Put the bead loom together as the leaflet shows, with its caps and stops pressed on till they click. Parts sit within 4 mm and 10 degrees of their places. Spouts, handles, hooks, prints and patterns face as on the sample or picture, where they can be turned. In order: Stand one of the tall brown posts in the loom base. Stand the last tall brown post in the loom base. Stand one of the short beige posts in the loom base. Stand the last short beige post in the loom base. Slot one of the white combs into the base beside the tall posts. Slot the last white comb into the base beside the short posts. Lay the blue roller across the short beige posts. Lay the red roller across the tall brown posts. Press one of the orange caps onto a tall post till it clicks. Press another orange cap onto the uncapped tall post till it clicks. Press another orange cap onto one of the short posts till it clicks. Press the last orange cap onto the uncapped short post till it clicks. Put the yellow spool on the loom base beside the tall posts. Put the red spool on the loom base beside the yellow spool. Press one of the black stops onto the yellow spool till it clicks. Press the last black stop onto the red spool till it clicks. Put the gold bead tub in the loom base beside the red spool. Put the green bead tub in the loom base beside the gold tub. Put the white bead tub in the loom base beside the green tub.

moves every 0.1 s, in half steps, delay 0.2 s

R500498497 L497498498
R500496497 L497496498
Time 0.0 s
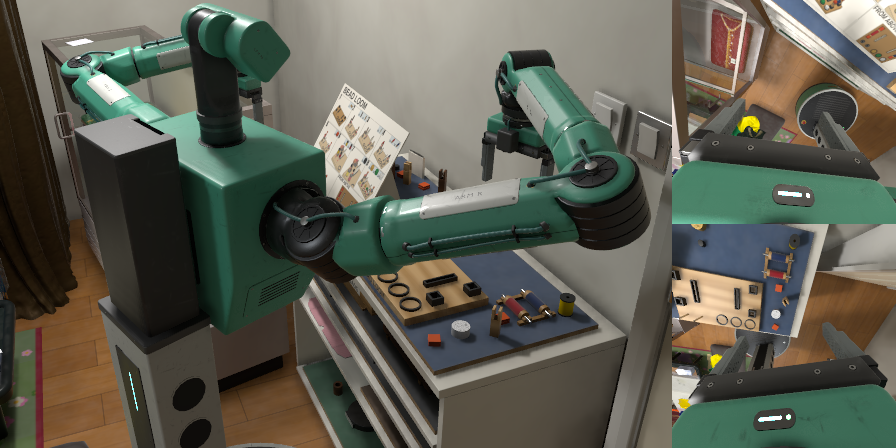C529 R577646535500600499566499425110e580603443 L436666679499600500565500424110e349625651

R498488499e500490503 L500488497e503482500
R498478499e500478503 L500476497e503468500
R500468497e502468501 L498466499e500460500
R498458496e502462501 L497458498e500454500
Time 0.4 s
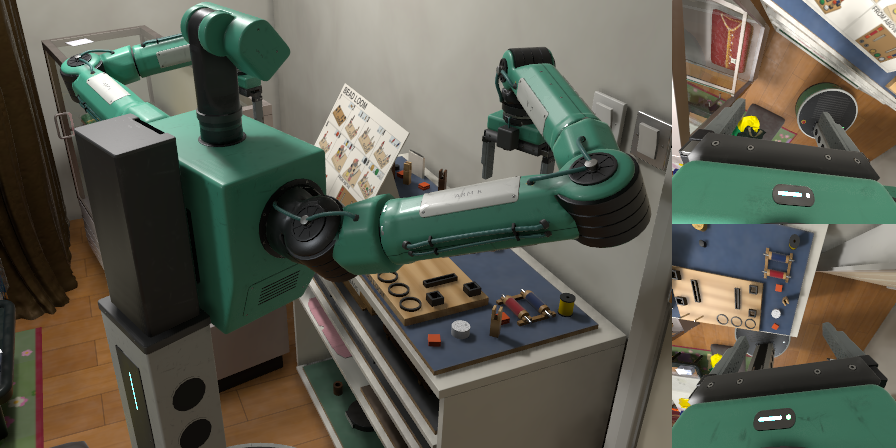C529 R577644535500600499566499425110e580603443 L436664679499600499565500424110e349624651

R498452496e500458503 L498452496e501448498
R500452497e500458503 L498452496e503448500
R498454499e500458503 L498454499e503450500
R498462499e500462503 L498460499e502456501
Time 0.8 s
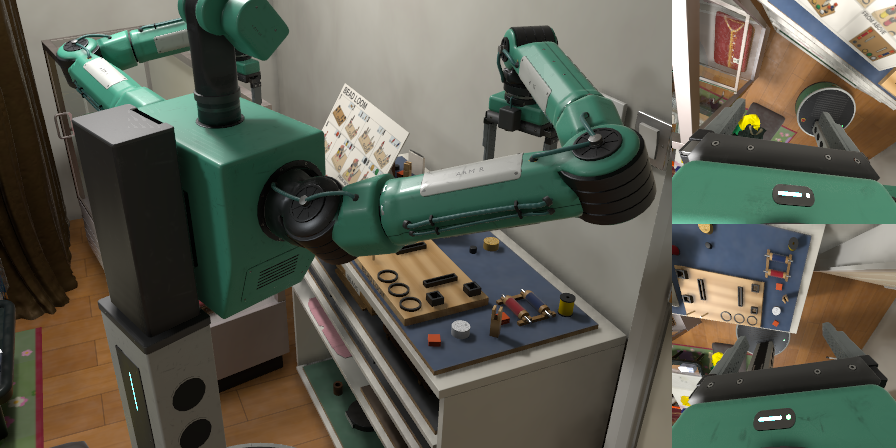C529 R577635535500600499566499425110e580594443 L436654679499600500565500424110e349615651

R500462497e502464501 L498462496e500456500
R500458497e502460501 L498458496e500454500
R500458497e500458503 L500456497e502452501
R500460497e500460503 L498460499e502454501
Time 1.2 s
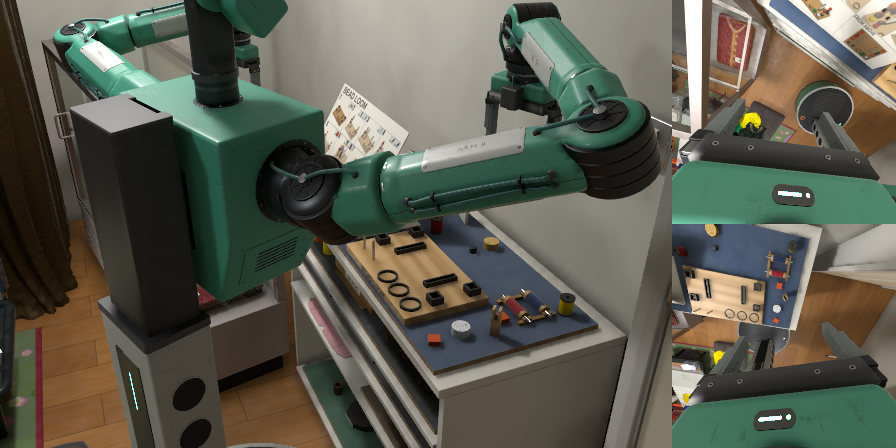C529 R577627535500600499566499425110e580586443 L436647679499600499565500424110e349606651

R498462499e500462503 L497462498e500456500
R498464499e500462503 L497462498e500458500
R500464497e502464501 L498462496e502458501
R500460497e502462501 L500460497e502454501
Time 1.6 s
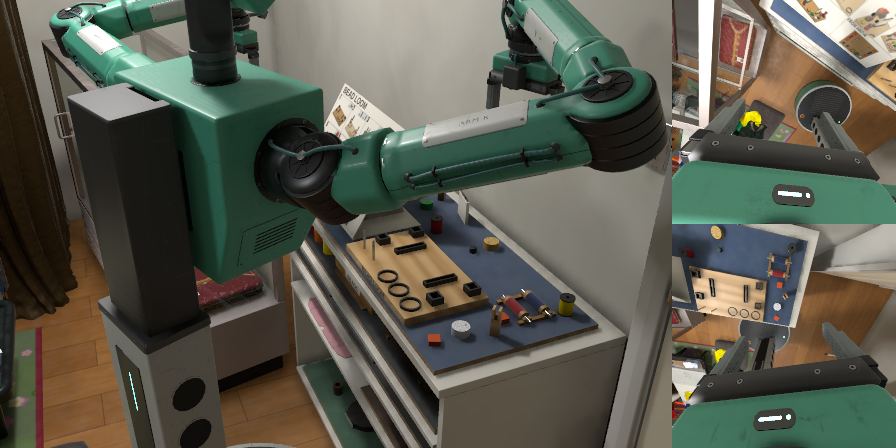C529 R577617535500600499566499425110e580577443 L436637679499600499565500424110e349597651

R498458496e500460503 L500460497e502452501
R498458496e500460503 L497458498e500454500
R498460499e500460503 L497460498e500456500
R498460499e500460503 L498460496e503454500
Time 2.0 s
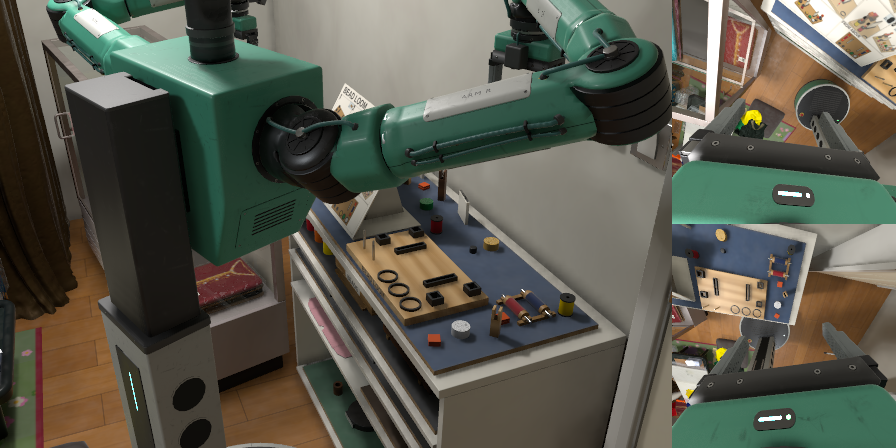C529 R577608535500600499566499425110e580568443 L436628679499600499565500424110e349589651

R500462497e502462501 L498462496e502456501
R500460497e502460501 L498456499e502452501
R500458497e500458503 L498456499e503450500
R498462496e500462503 L498462496e500456500
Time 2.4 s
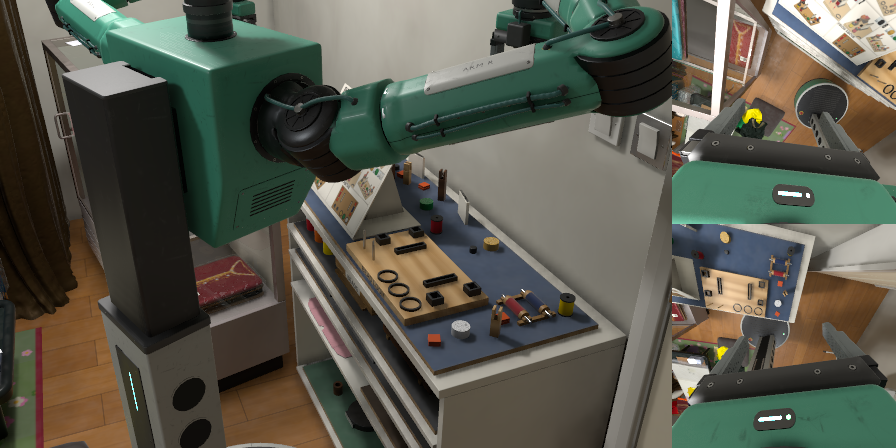C529 R577600535500600499566499425110e580559443 L436620679499600499565500424110e349580651

R498472496e502466501 L498472496e500466500
R498484499e502478501 L497484498e502476501
Re503492502
R500498497
